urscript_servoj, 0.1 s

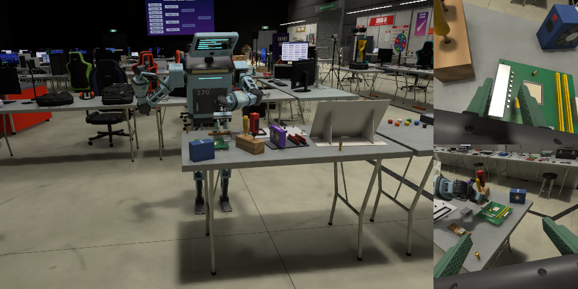R joints 16 46 70 141 -74 88 -15, 319 -388 355, 78 50 -36, 59 -79 17, 110. L joints 93 12 -78 79 -154 73 69, 675 22 94, 71 -1 -70, -1 -100 1, 41. Torso joints 424. Base. Camera 2559 -238 611, -95 11 -30, 12 99 -2
servoj([0.2713, 0.8008, 1.2193, 2.4651, -1.2855, 1.5384, -0.2608]) # right
rq_move(0) # right
servoj([1.6196, 0.2029, -1.3654, 1.3721, -2.6888, 1.2737, 1.2095]) # left
rq_move(161) # left
set_torso([0.424])
set_base([0.000, 0.000, 0.0000])

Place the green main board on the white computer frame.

servoj([0.2709, 0.7992, 1.2190, 2.4653, -1.2858, 1.5386, -0.2620]) # right
servoj([1.6197, 0.2046, -1.3699, 1.3684, -2.6856, 1.2637, 1.2105]) # left
